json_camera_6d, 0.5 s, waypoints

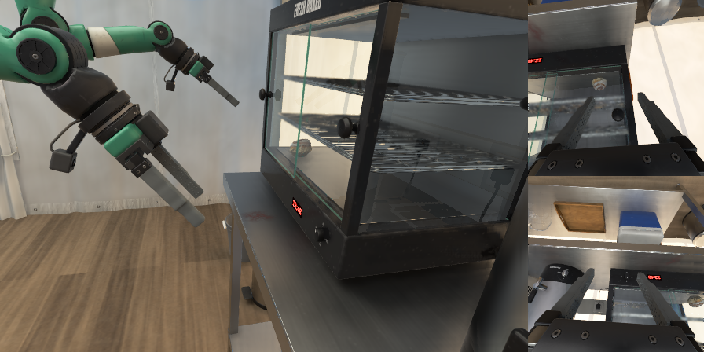R -101 38 444, 58 71 40, -20 -35 91, 80. L -93 -220 883, 72 56 42, -25 -35 90, 80. Camera 1237, 7 -94 -35
{"right": {"position": [-0.101, 0.038, 0.444], "rotation": [-0.791, 0.610, 0.059, -0.204, -0.353, 0.913], "gripper": 0.080}, "left": {"position": [-0.093, -0.220, 0.883], "rotation": [-0.647, 0.754, 0.110, -0.253, -0.349, 0.902], "gripper": 0.080}}

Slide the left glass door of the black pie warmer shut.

{"done": true}
